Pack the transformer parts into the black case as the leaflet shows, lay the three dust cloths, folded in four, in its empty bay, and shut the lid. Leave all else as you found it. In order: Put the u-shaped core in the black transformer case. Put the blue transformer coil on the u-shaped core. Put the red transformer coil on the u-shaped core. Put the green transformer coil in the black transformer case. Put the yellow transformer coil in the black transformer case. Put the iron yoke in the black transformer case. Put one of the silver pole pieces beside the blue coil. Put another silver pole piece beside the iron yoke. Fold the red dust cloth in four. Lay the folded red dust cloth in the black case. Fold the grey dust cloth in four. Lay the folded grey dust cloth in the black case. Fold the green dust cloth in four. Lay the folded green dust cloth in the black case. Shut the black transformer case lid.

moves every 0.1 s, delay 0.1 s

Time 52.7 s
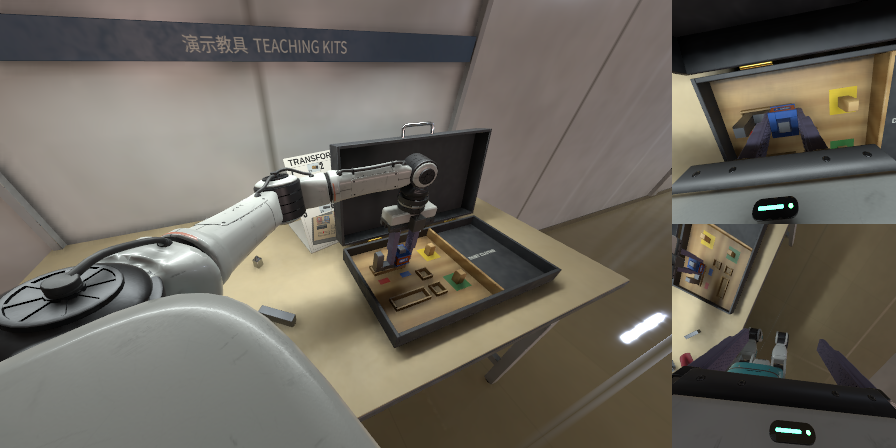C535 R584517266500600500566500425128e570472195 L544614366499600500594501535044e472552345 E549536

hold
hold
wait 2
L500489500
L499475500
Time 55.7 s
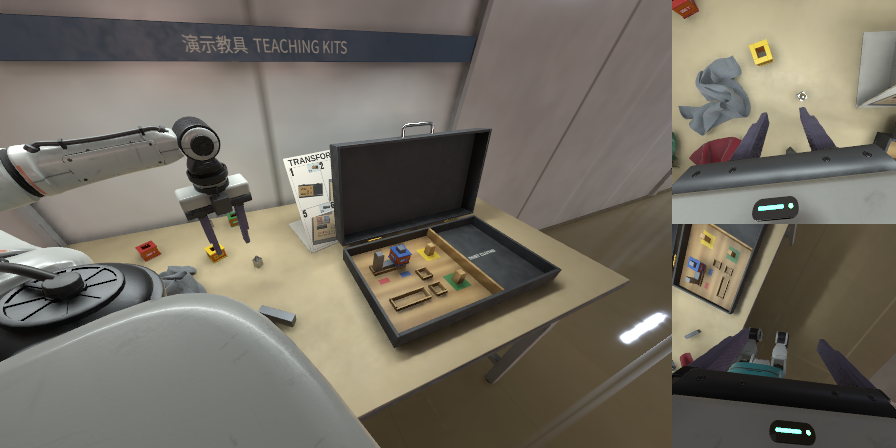C535 R584517266500600500566500425128e570472195 L428593357493599510577499564058e382529293 E549536

L450503507502495503500
L450503508502495503500
L450503509502495502500e497501485
L450504509501495502500e497504488
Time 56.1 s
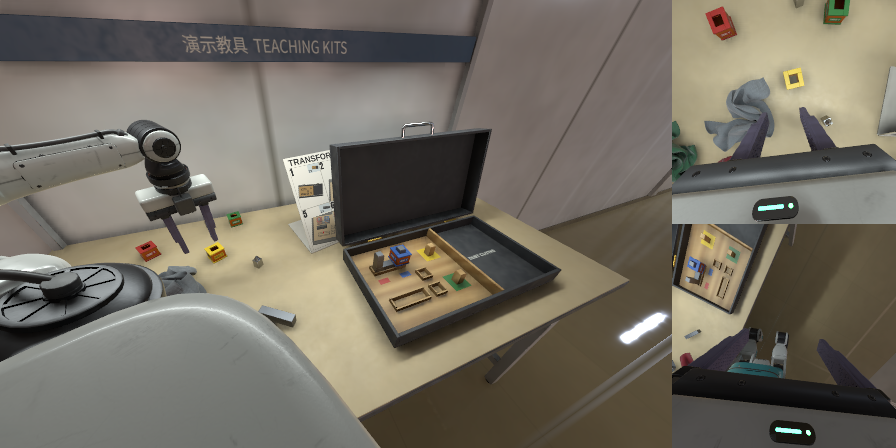C535 R584517266500600500566500425128e570472195 L406594360489599512572499569058e380528284 E549536

L451505511502495502500
L451505513502495502500
L451505513502495503500
L452507514502495503500
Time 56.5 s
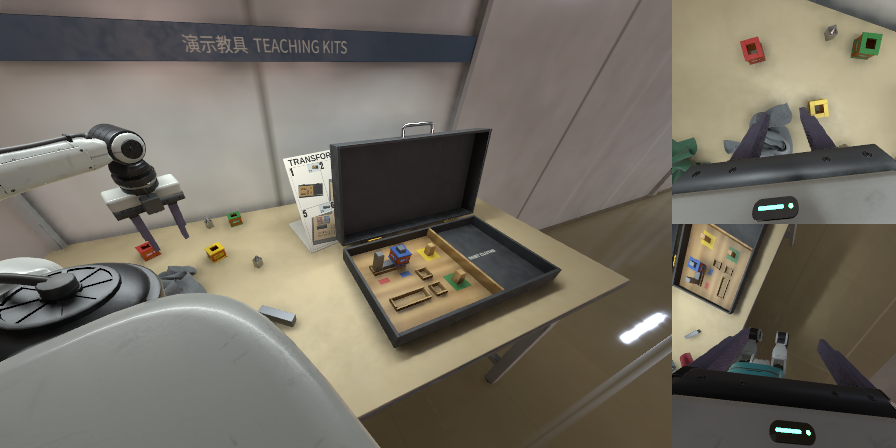C535 R584517266500600500566500425128e570472195 L384596365486598513566499575058e380529283 E549536

L454511516502496502500
L457516517502497502500
L462518518501497502500
L468518517501498502500
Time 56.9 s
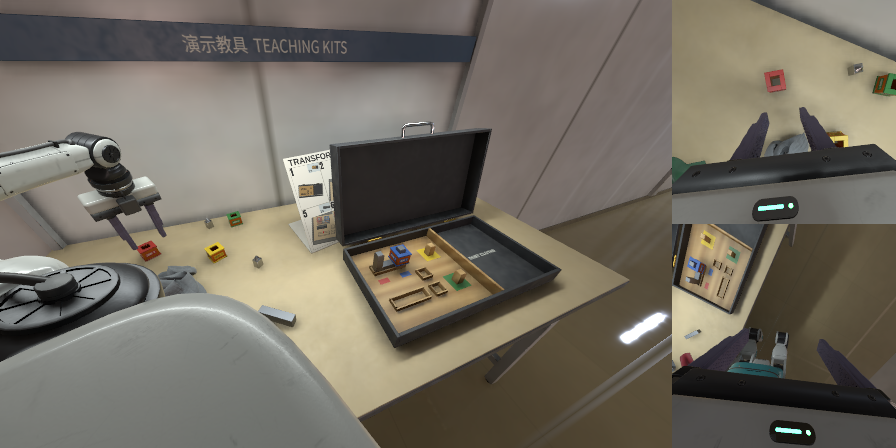C535 R584517266500600500566500425128e570472195 L364602372483597515562499578058e381532289 E549536

L476516514
L482512511501499501500
L491506506
L498502502501499501500
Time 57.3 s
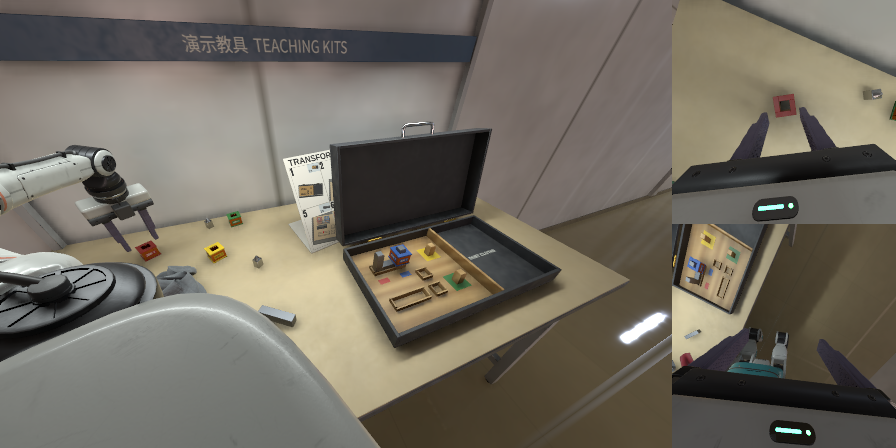C535 R584517266500600500566500425128e570472195 L354608377481597515560500580058e382535295 E549535

hold
hold
L498508504
L497516507
